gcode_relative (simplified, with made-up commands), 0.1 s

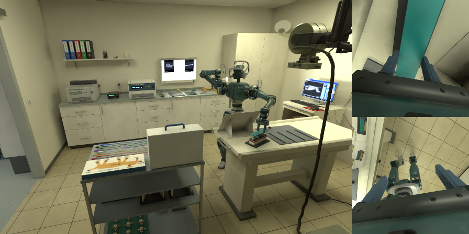R 319 -149 429, 0 0 -100, 0 -100 0, 110. L 551 480 120, 1 0 -100, -27 -96 0, 51. Base. Camera 2361 906 876, -72 -61 -34, -64 77 -1

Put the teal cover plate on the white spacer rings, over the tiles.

T2 G91 G1 X-0.1 Y-0.3 Z-2.7 A0.0 B0.0 C0.0 S43.7
